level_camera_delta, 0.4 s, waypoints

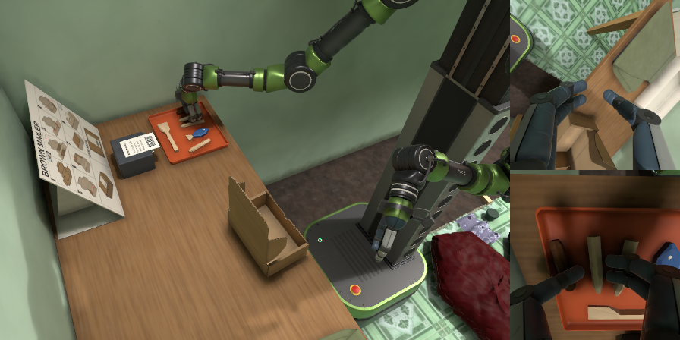R -198 1006 1124, 1 100 -1, 55 -1 -83, 27, tips 0 -23 129, 12 22 131, -12 21 130. L 348 842 475, -16 91 -39, -34 -42 -84, 23, tips 0 21 146, 12 -20 147, -12 -20 147. Base. Camera 1019, 4 76 65, 100 -5 0

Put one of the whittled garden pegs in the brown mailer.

R501511499500500501501t500500500i500500500m500500500 L501500500500500500501t500500500i500499500m500499500 B500500500
